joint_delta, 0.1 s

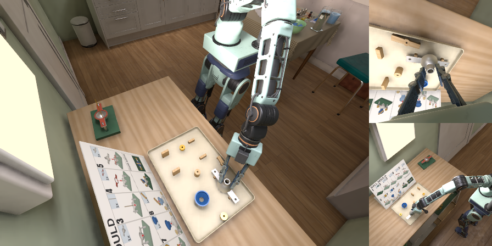R joints -63 57 -8 81 -15 21 43, 438 552 66, 36 22 -91, -51 86 1, 33. Torso joints 450. Base. Camera 698 635 695, -33 -49 -80, -85 53 3

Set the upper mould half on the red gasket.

R500500500500500500500467 B500500500
